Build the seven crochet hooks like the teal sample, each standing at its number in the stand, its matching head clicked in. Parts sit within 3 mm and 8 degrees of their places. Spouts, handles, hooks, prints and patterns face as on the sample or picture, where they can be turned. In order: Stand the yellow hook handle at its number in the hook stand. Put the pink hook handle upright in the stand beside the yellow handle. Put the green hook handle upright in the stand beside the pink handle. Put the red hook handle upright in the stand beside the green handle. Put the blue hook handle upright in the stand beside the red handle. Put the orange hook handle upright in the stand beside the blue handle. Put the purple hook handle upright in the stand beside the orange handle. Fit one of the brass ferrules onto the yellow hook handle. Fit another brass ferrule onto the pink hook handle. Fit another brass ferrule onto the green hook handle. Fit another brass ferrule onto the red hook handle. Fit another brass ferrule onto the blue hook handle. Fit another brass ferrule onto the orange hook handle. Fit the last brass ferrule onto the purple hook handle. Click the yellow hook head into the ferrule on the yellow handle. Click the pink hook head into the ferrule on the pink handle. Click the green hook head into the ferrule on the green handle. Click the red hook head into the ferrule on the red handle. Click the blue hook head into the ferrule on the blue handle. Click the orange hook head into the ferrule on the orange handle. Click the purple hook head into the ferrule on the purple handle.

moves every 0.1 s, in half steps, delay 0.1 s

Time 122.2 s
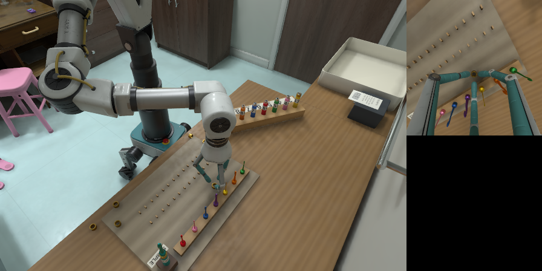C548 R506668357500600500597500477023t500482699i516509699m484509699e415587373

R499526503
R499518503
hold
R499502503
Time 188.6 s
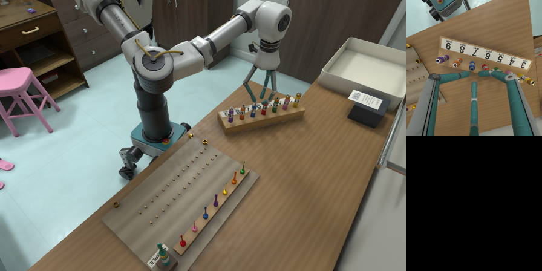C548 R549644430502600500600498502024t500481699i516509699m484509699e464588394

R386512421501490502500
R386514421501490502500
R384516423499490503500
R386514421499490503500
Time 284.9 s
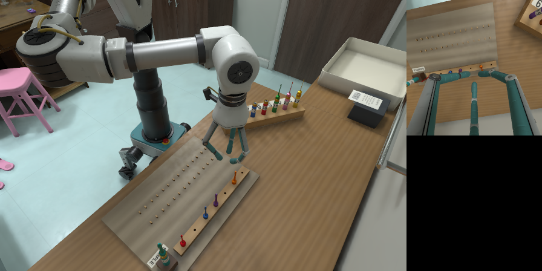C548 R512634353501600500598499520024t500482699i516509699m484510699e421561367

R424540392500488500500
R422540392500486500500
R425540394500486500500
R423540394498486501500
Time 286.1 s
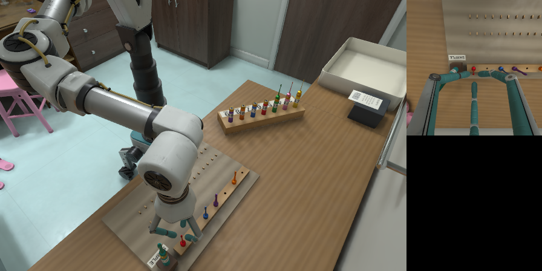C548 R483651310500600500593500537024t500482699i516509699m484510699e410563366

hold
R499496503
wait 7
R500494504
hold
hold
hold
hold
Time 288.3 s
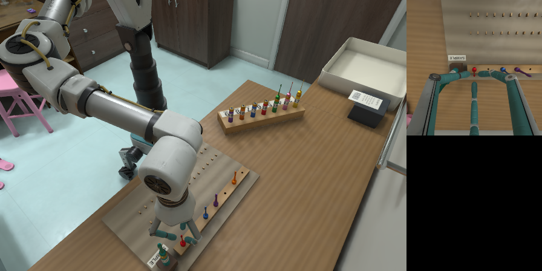C548 R482655310500600500593500536024t500482699i516509699m484510699e410565366

R500570504
R499554503
R500536504
R500516504
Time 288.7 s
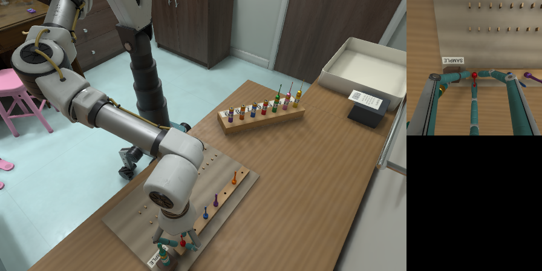C548 R482668310500600500593500536024t500482699i516509699m484510699e413570367

hold
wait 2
Rt500502500i499499500m501499500
Rt500504500i497498500m503498500
Rt500504500
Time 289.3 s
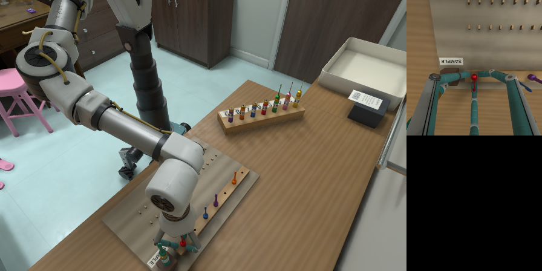C548 R482670310500600500593500536023t500482699i515509699m484509699e414571368

Rt500504500i497498500m503498500
Rt500504500i497498500m503498500
Rt500504500i497498500m503498500
Rt500499500i496498500m504498500
Rt500504498i495497498m505497498
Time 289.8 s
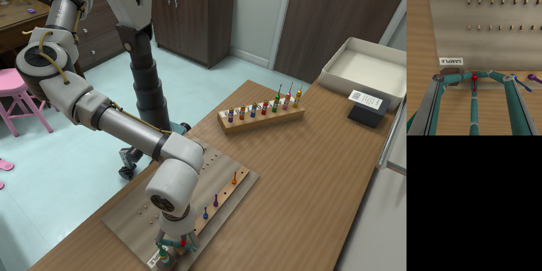C548 R482670310500600500593500536013t500488699i512506699m488507699e414571368

R499498503t500509496i489494495m511493495
Rt500514495i484491493m516491493
Rm516491493
hold
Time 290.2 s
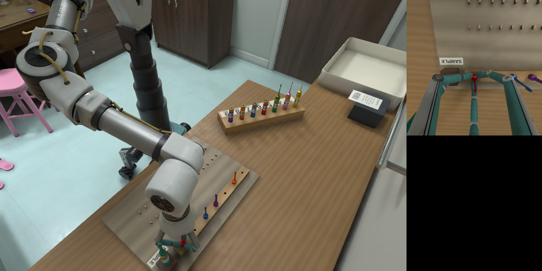C548 R482670310500600500593500536010t500489698i510505699m489506699e414571368

Ri484491493
hold
hold
R499484503
R500470504
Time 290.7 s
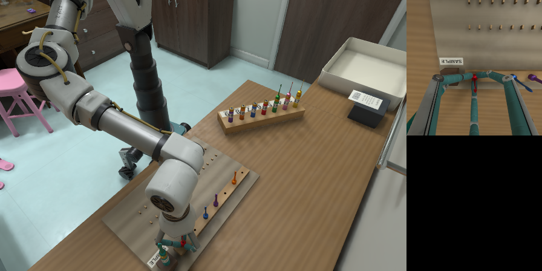C548 R482670310500600500593500536010t500489698i510505699m490506699e414571368

R500446506500502500500
R503426514500504500500
R517408534500510500500e481468494
R532400558500512500500e481466494
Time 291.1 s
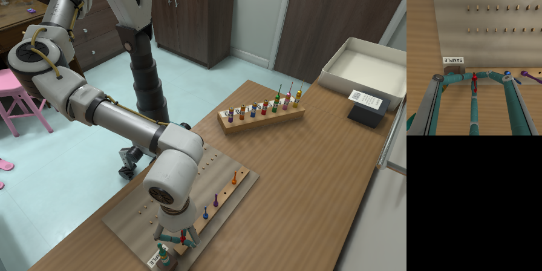C548 R483662311500600500594500535010t500489698i510505699m490506699e412569367

R548410585500514500500e490472495
R561428603500516500500e500478496
R568450616500516500500e512492498
R571468623503516501500e523500500
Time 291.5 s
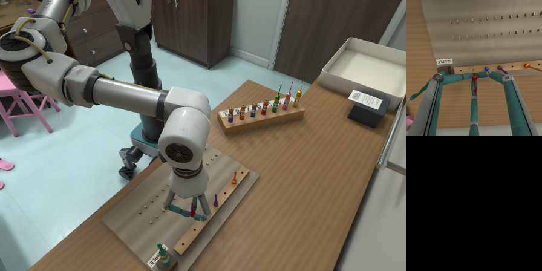C548 R489649322500600499596500528010t500489698i510505699m490506699e408563366

R573478624502516499500
R574484626502516499500
R574486626500516500500
R574488626500516500500
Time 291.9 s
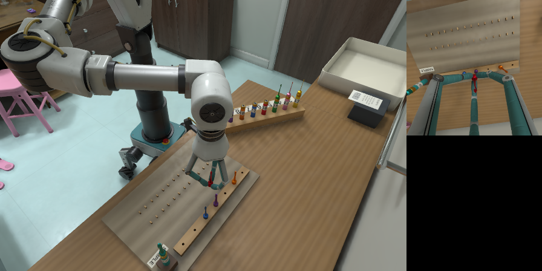C548 R503645344500600500598500518010t500489698i510505699m490506699e412563366

R573488624500516500500
R572488627502516499500e563512509
R572488627502516499500
R574488626502514499500t500511497m516491493
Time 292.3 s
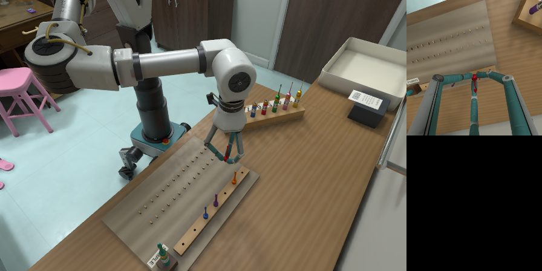C548 R513643362500600500599500510010t500489698i510505699m490506699e421566368

R574488626502514499500
R574488626500516500500
R574488626500516500500
R573488624500516500500e589510533
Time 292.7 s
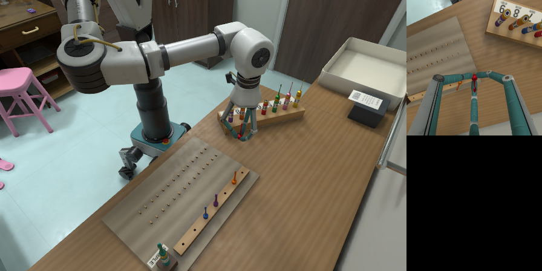C548 R527642385500600500600500500010t500489699i510505699m490506699e434569371

R573488624500516500500
R573488624500516500500
R574488626500516500500
R574488626499516498500
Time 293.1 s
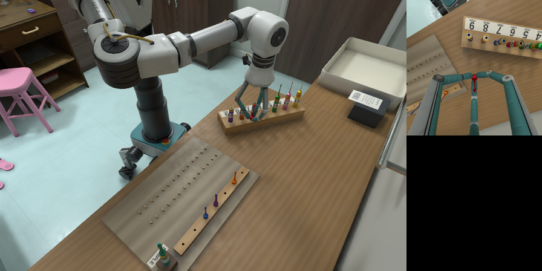C548 R539640406499600500600501491010t500489699i510505699m490506699e450570377

R571488623499514498500e590504559
R567488618499514498500
R559490602502512499500
R548492585502512499500
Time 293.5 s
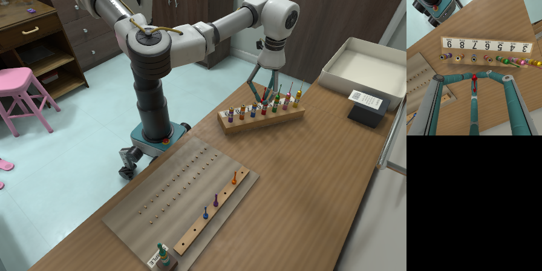C548 R550639424500600500599500483010t500489699i510505699m490506699e466572387

R535492562
R522494543499506498500
hold
R504496511
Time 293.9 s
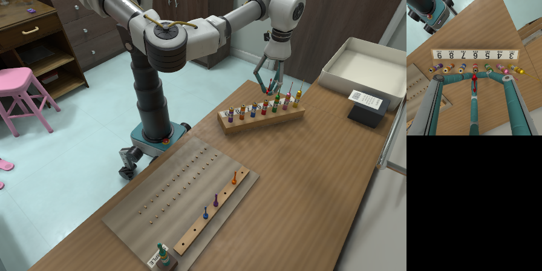C548 R557638436500600500598500478010t500489699i510505699m490506699e474572395

hold
hold
hold
R499498503
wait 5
R498500501
hold
hold
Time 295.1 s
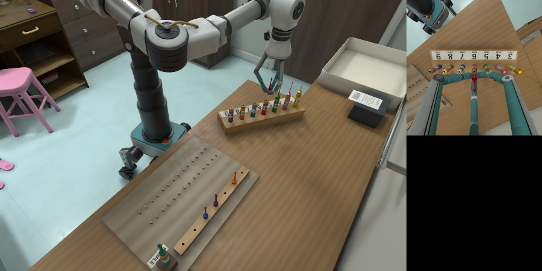C548 R557638436500600500597500477010t500489699i510505699m490506699e475572396

hold
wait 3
R500504504t500517494i476487489m524487489
R500512504t500518492i474486487m526486487
R498518505497500499500t500518493i473486487m526485487
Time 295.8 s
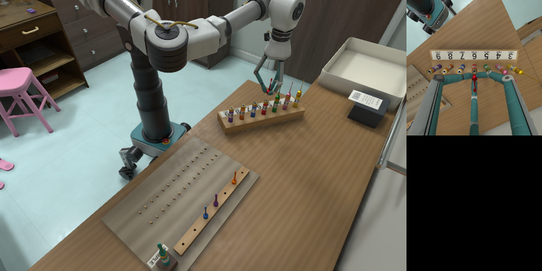C548 R557638436500600500597500477009t500490699i510505699m490506699e474572396

R498520505
R498520505
R498518505497500499500
R499514503
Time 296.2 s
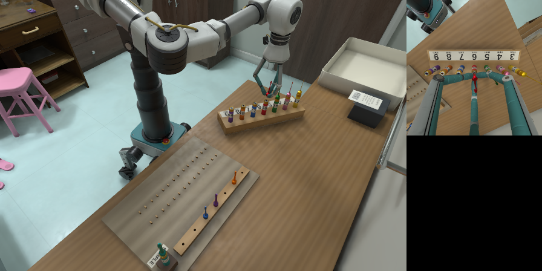C548 R557642437501600499597499477009t500491698i510506699m490506699e474574396

R499512503
R499508503
R499508503
R499508503
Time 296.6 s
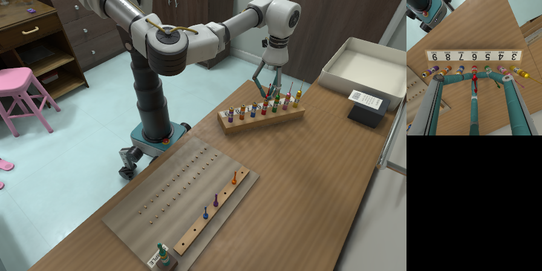C548 R557644437501600498597498477009t500491698i510506699m490506699e474575396

R499510503
R499512503
R499512503
R499514503
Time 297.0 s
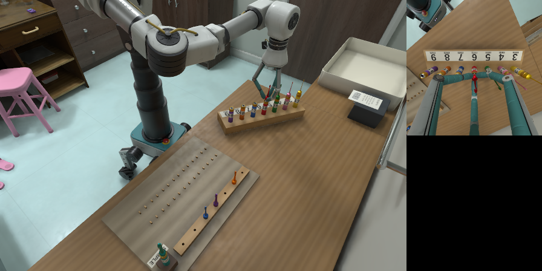C548 R557646437501600498597498477009t500491698i510506699m490506699e474576396

R499516503
R499516503
R498516501
hold
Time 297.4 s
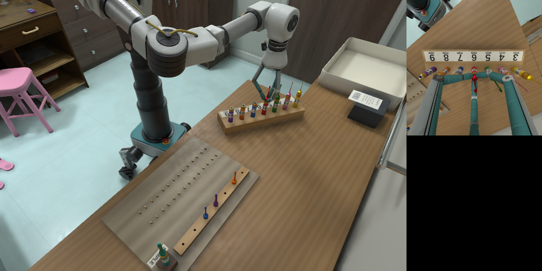C548 R557648437502600498597498477009t500491698i510505698m490506699e474577397

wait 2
R497506503t500509497i486493494m514492494
R497502503t500501500i500500501m500500501
R497500503t500499500i501500500m499500500
R499498503t500498500i501500500m499500500
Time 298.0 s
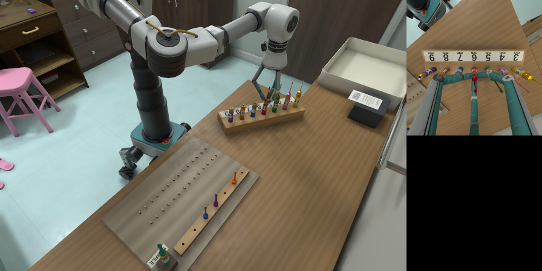C548 R557648437502600498597498477010t500490698i511506699m489507699e474577397

Ri501501499m499501499
Rt500498500i502501500m499501500
Rt500497500i502502500m498502500
R499496503t500497500m498501500
Rt500497500i502501500
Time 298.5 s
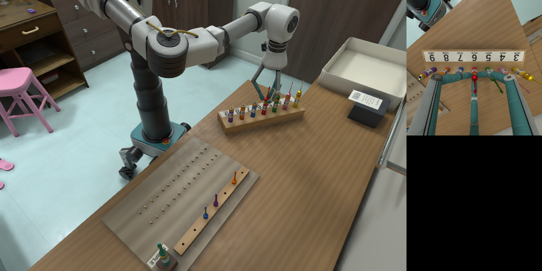C548 R557648437501600498597498477017t500486698i514507699m487508699e474577397

Rt500497501i502501501
R498490501m499500501
R499480503t500498501
R499460503e502476493
R499440503
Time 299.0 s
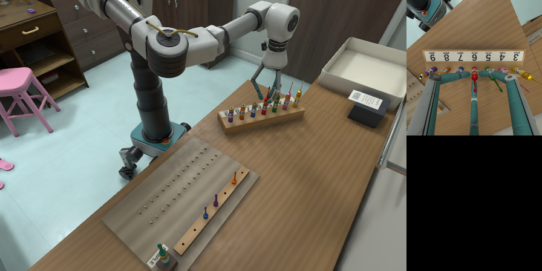C548 R557647437501600498597498477023t500482699i516509700m484509700e474577397

R499412503500496500500
R498386501500492500500
R493370492501488502500
R485364478501486502500e495424476
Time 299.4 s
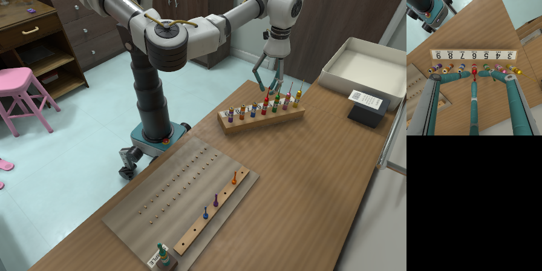C548 R557635437502600498598498479024t500482700i516509700m484509700e475570395

R473376455501484502500e477414461
R459400428500482500500e452420445
R444436406500484500500
R434474390501484502500
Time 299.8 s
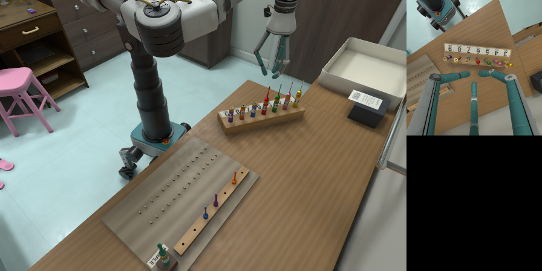C548 R554614430501600499599498488024t500482700i516509700m484509700e472557389

R430506385501484502500
R431528383501484502500
R433542386499482503500
R433548386498484501500
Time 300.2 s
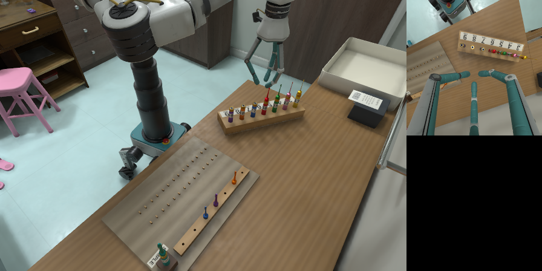C548 R543613411501600500600499497024t500482700i516509700m484509700e457556379

R433552388498484501500e409514461
R433554388500484500500
R433554388501484502500
R433552388501484502500
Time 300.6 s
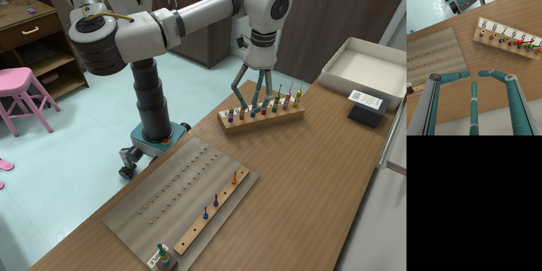C548 R532621391501600499600499507024t500482700i516509700m484509700e442559372

R433552388498482501500
R433552388498482501500
R433552388500484500500
R433552388500484500500
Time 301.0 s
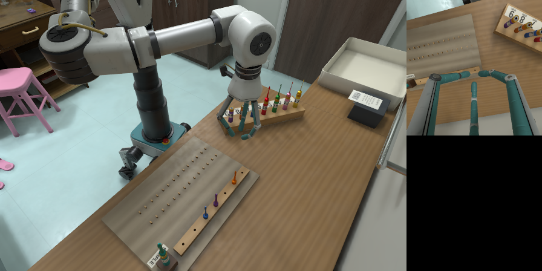C548 R522631372500600500599500517024t500482700i516509700m484509700e429561368

R435552387500484500500
R433552388498484501500
R433552388498484501500
R435550392498484501500
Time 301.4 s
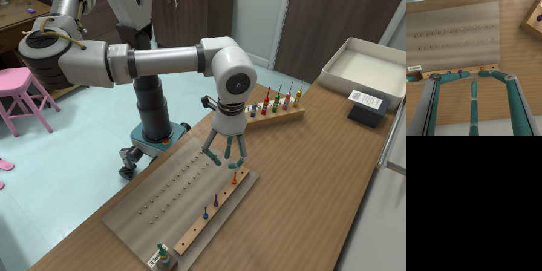C548 R512639355500600501597500524024t500482700i516509700m484509700e420563367

R441546402500484500500
R450538416500488500500
R462528437498490501500
R473518457
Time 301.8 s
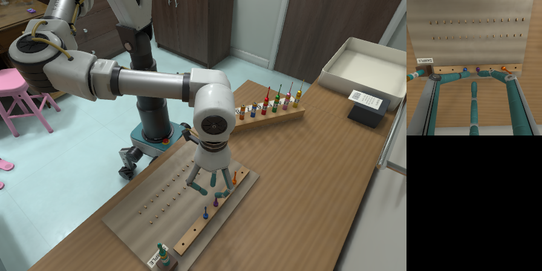C548 R501648336500600501594500534024t500482700i516509700m484509700e415565367

R483510476497496499500
hold
hold
hold
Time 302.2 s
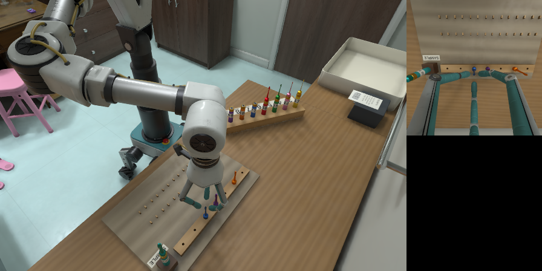C548 R498651329500600500593500537024t500482700i516509700m484509700e414565367

hold
hold
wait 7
R501510502
R501528502
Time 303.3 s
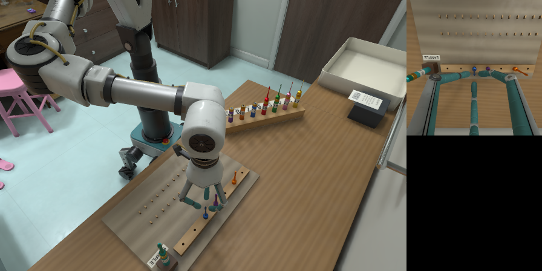C548 R498651329500600500593500537024t500482700i516509700m484509700e414565367

R500552504
R500568504e519524506
R499572503e519524506
R499570503
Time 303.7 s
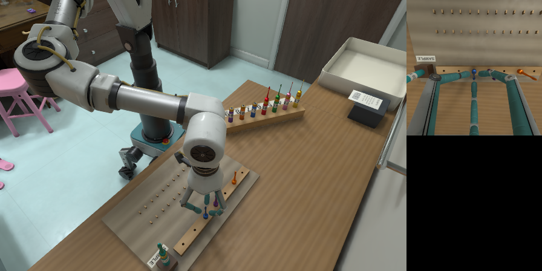C548 R498660329500600500593500537024t500482700i516509700m484509700e415568367

R497554503
R499534503
R499516503
hold
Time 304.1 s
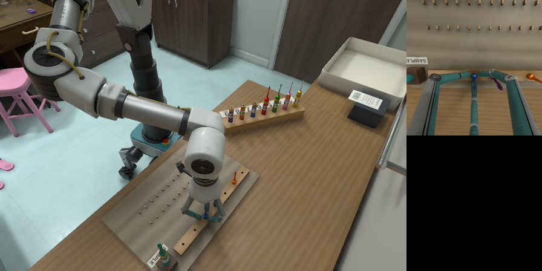C548 R498669329500600500593500537024t500482700i516509700m484509700e417571368

hold
hold
Rt500503500i497499500m503498500
Rt500505500i495498500m505497500
Rt500505500i495497500m505497500
